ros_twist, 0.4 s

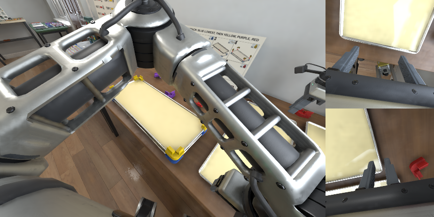R 589 -392 946, 2 8 -100, 88 -48 -2, 21. L 192 -126 937, 14 -7 -99, -46 -89 0, 86. Base. Camera 117 24 1281, 67 21 -71, 29 -96 0

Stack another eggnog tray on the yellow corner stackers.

right_twist: {linear: {x: 0.029, y: 0.070, z: -0.004}, angular: {x: 0.38, y: -0.10, z: -0.01}}
right_gripper: {position: 0.031}
left_twist: {linear: {x: -0.002, y: 0.002, z: -0.086}, angular: {x: -0.03, y: -0.05, z: 0.00}}
left_gripper: {position: 0.086}
cmd_vel: {linear: {x: 0.000, y: 0.000}, angular: {z: 0.000}}
